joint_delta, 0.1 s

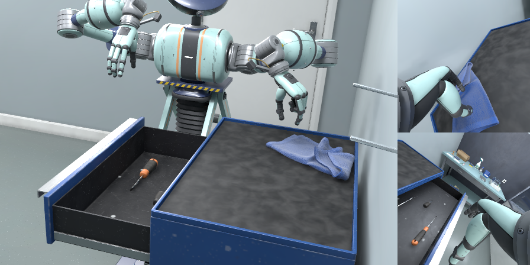R joints 112 33 -76 107 -101 99 -108, 517 -89 341, 0 0 -100, 100 0 0, 96, tips 15 -12 123, 21 106 124, 4 106 125, -13 107 122. L joints 122 61 -107 96 67 -104 88, 551 456 269, -5 5 -100, -47 -88 -3, 25, tips 15 -19 124, 15 -74 125, 6 -44 74, -10 -40 66. Torso joints 322. Camera 1979 574 779, -89 -25 -38, -29 96 6

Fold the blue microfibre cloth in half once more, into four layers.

R500500500500500500501500 L484465515522528452627501t500500500i500500500m500500500r500500500
